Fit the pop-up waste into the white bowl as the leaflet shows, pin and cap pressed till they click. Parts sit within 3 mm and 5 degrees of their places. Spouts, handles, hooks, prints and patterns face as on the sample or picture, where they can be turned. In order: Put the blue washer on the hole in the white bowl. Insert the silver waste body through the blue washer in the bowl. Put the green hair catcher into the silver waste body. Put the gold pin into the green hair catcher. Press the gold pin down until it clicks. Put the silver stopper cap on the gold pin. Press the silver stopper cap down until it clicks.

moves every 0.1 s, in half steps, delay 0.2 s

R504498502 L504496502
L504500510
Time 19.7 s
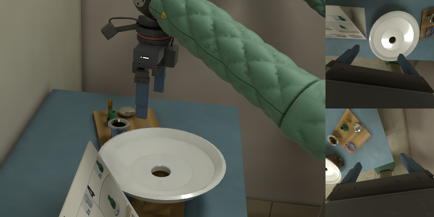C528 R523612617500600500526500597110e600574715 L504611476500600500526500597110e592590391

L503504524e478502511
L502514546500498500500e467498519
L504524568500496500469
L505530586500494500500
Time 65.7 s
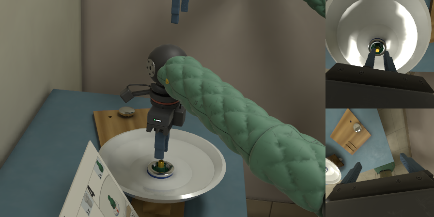C528 R523611617500600500526500597110e600574715 L511652501500600501527500596025e580601395

L476480611500500500520
L474490611e419446589
L476498609e423452591
L478502607e425460598
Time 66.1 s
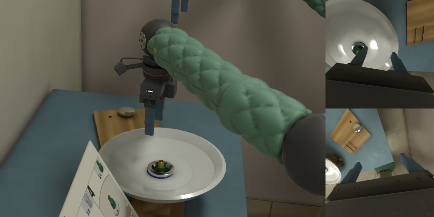C528 R522612617500600500526500597110e600574715 L505648522500600500527500596067e565588411

L478508609e427472598
L476512609e426480604
L476516607e430486604
L476520607e434490606
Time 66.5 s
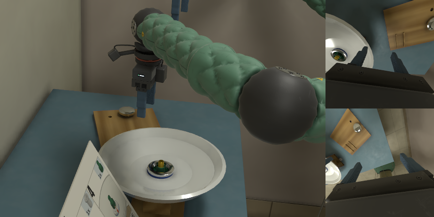C528 R522612617500600500526500597110e600574715 L500649545500600500526500596067e551581430

L476522605e438496606
L476524605e440504608
L476530605e444508610
L477536603e448514610
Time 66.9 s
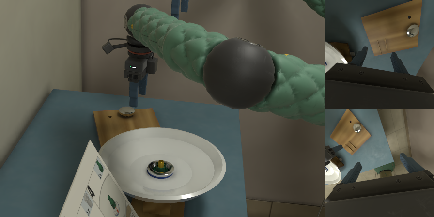C528 R522611617500600500526500597110e600574715 L494655567500600500527500596067e539578450

L479542597e452520606
L481546593
L483550575
L488550556
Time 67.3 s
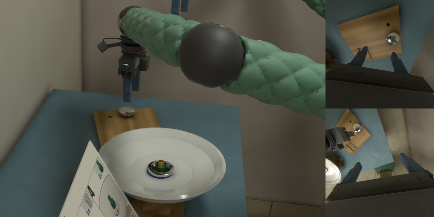C528 R522612617500600500526500597110e600574715 L489664588500600500527500596067e531580471

L493540532
L500528514
L500514502e491514516
hold
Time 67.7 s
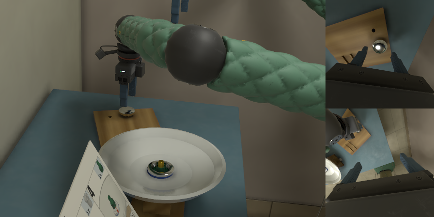C528 R522612617500600500526500597110e600574715 L487673596500600500526500596067e527585479

hold
hold
hold
hold
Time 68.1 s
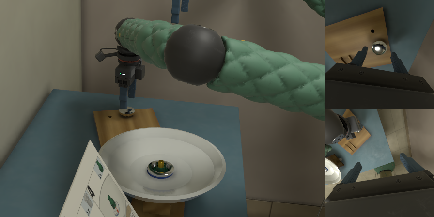C528 R523612617500600500526500597110e600573715 L487674596500600500527500596067e526585480

L502496498
hold
hold
hold
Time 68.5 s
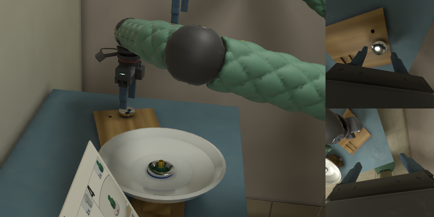C528 R523612617500600500526500597110e600573715 L487674596500600500527500596067e527585479

L500510498
L500522498
L500532498
L502530498
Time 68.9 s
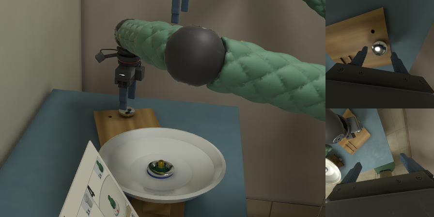C528 R523611617500600500526500597110e600573715 L487676596499600500527500596067e526586480

L502524498
L502514500
hold
hold
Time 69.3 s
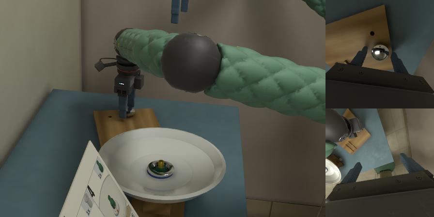C528 R523612617500600500526500597110e600573715 L487682595500600500527500596067e525589480

L502496500500500500460
L502498498500500500460
L502498498500500500460
hold
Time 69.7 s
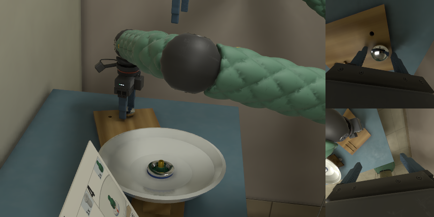C528 R523612617500600500526500597110e600573715 L487682595500600500527500596067e525589480

L502496500500500500460
L502496500500500500490
L502496500500500500490
L502496500500500500490
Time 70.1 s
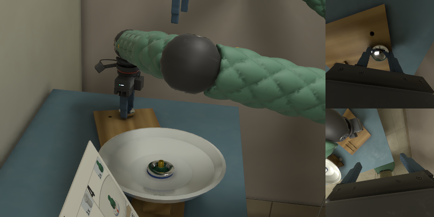C528 R523612617500600500526500597110e600573715 L487682595500600500527500596048e525589480

hold
hold
hold
hold
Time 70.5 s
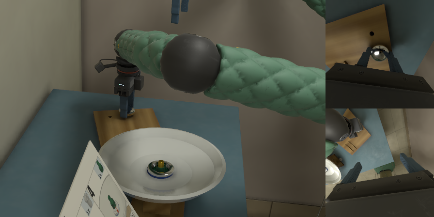C528 R523612617500600500526500597110e600573715 L487682595500600500527500596048e525589480

L502484498e500496510
L504468492
L509448474
L512438450
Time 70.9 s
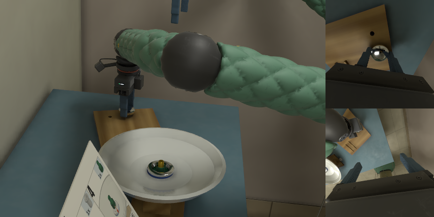C528 R522612617500600500526500597110e600574715 L487679595500600500527500596048e526587480

L516436427
L521438413e529484425
R502498498 L521444405e533486419
L521446403e537490417
